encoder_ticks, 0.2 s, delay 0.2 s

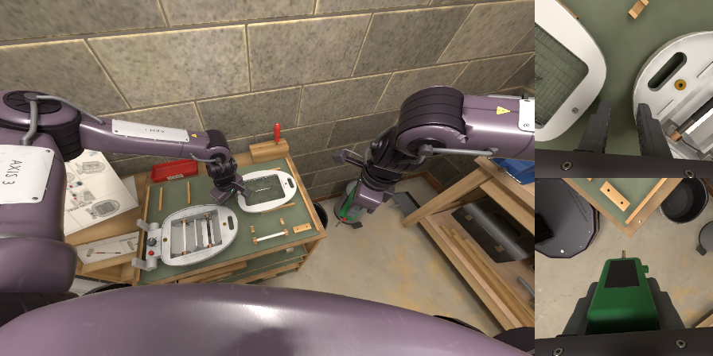R joints 125 52 -122 129 -75 14 97, 380 -205 291, 1 0 -100, 92 -40 0, 42. L joints 95 35 -124 100 -59 -1 30, 455 169 115, 0 0 -100, -83 56 0, 26. Torso joints 926. Base. Head 5 54. Camera 130 5 738, 58 5 -81, 9 -100 0
3471,2638,665,3514,1200,2206,3147,42,3128,2441,642,3184,1377,2033,2390,26,926,0,0,2048,2104,2662

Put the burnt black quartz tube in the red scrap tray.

3466,2637,662,3513,1203,2200,3146,31,3118,2619,640,3322,1362,1950,2062,26,931,0,0,2048,2104,2662
